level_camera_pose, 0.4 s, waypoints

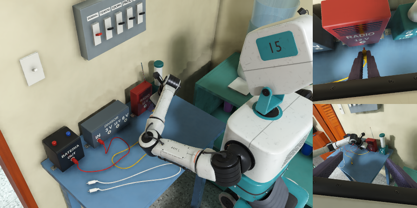R 463 717 1156, -92 39 -8, 9 39 92, 128. L -10 1060 1123, -34 89 31, 67 0 74, 11. Base. Camera 1111, 1 68 74, 100 -1 0
R616679539408539492509539592128 L497765531466589531567500574011 B500500500

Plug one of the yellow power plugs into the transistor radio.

L494765533466589530566500575000
